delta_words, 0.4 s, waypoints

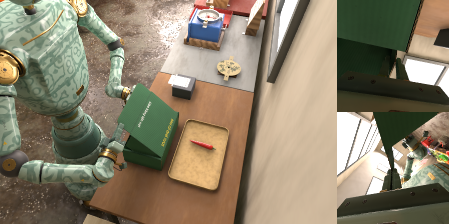R -188 860 650, 23 -7 97, -64 74 21, 2. L -70 972 890, 95 12 -29, 29 -1 96, 17. Base. Camera 1113, 1 76 65, 100 -1 0

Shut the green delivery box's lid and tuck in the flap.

R left 2 down 5 away 1 tipnear 2 tipright 5 close 2 L left 14 up 2 away 5 tipaway 0 B500500500
